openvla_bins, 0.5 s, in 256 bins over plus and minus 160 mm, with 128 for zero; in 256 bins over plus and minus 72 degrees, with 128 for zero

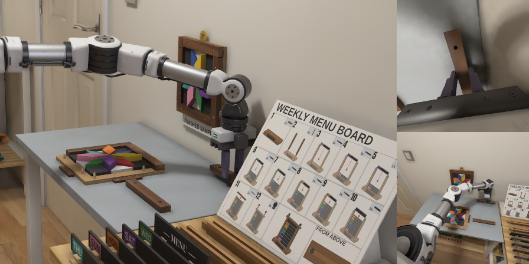R 87 106 1715, -4 96 28, 87 -10 48, 27. Base. Camera 598, 4 -96 -27

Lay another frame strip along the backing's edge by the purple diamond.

42 94 126 125 187 145 46 128 128 128
